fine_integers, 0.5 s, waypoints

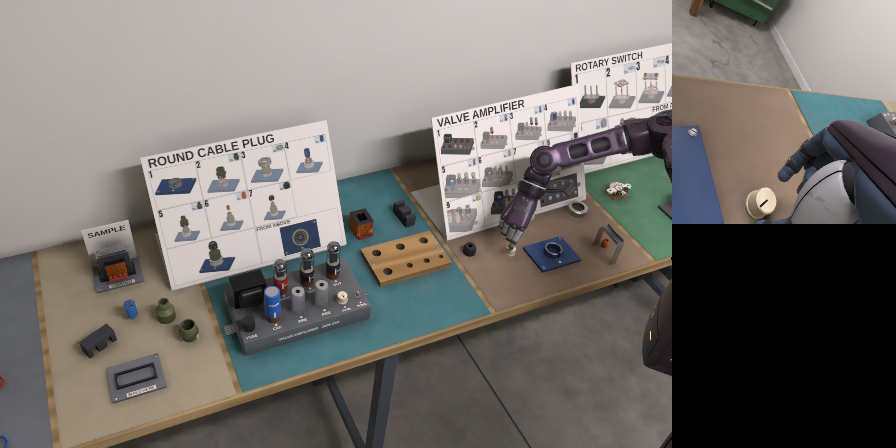R 397 -313 40, 2 -1 -100, 16 99 -1, 22, tips 13 15 105, 13 64 105, 5 37 62, -8 34 55, -18 33 50. Base. Camera 360 913 1162, 27 -67 -69, -91 -41 4
39695,-31299,3985,2459,31087,-161,2243,1269,1504,10465,1292,6360,10526,497,3653,6199,-808,3354,5544,-1804,3260,4988,0,0,0

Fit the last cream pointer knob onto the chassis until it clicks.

39944,-31040,1643,2887,31292,-38,1082,1276,2388,10471,1300,5534,10532,494,3654,6210,-815,3378,5496,-1797,3297,4862,-9,-26,0
